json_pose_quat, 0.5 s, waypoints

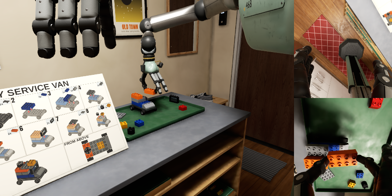R 436 -545 132, -3 2 -100, -80 60 3, 57, tips 0 -38 145, 23 86 142, 0 36 146, -23 84 143. L 438 207 395, 0 0 -100, 0 -100 0, 126, tips 0 76 145, 23 -74 147, 0 -74 147, -23 -74 147. Base. Camera 339 475 397, 11 -95 -29, -99 -10 -4
{"right": {"position": [0.436, -0.545, 0.132], "rotation": [0.007, 0.447, -0.895, -0.015], "gripper": 0.057, "thumb": [0.000, -0.038, 0.145], "index": [0.023, 0.086, 0.142], "middle": [0.000, 0.036, 0.146], "ring": [-0.023, 0.084, 0.143]}, "left": {"position": [0.438, 0.207, 0.395], "rotation": [0.002, -1.000, 0.000, 0.000], "gripper": 0.126, "thumb": [0.000, 0.076, 0.145], "index": [0.023, -0.074, 0.147], "middle": [0.000, -0.074, 0.147], "ring": [-0.023, -0.074, 0.147]}, "base": [0.000, 0.000, 0.000]}

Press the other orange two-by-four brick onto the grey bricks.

{"right": {"position": [0.490, -0.593, 0.132], "rotation": [0.009, 0.390, -0.921, -0.013], "gripper": 0.042, "thumb": [0.000, -0.008, 0.136], "middle": [0.000, -0.006, 0.130], "ring": [-0.023, 0.079, 0.145]}, "left": {"position": [0.438, 0.207, 0.394]}}
